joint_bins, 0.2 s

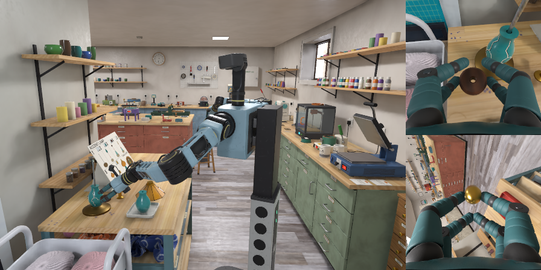R joints 75 107 -72 115 47 -62 -109, 456 -613 1147, 58 -57 -57, -34 47 -82, 19, tips 19 -18 131, 19 17 130, -19 6 127, -19 -6 127. L joints 13 72 -39 111 8 -47 167, 546 397 921, 79 20 -58, 25 -97 0, 17, tips 19 20 129, 19 -14 127, -19 -29 131, -19 29 131. Torso joints 751. Base. Camera -315 1232 1441, 40 -89 -21, -91 -41 1

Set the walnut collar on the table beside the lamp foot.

128 128 128 128 128 128 128 10 128 128 128 128 128 128 128 128 128 128 128 128 103 104 150 107 109 142 121 40 128 128 128 128 128 128 128 128 128 128 128 128 128 128 128 128
